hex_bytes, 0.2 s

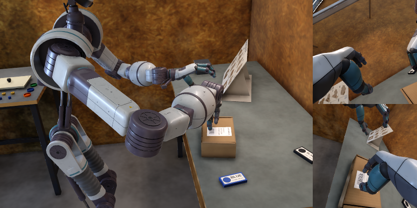R 203 812 1303, 0 100 0, 35 0 94, 38, tips 21 29 153, 30 88 154, 6 88 154. L 213 701 1532, 82 57 -9, -57 82 5, 80, tips 21 -7 153, 34 -108 154, 9 -108 155. Base. Camera 946, -3 47 88, 100 7 0

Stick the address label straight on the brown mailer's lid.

7476716CD80080080085F8007A680080085A800800855800800800800800800800521800800800800800800800800800800800800
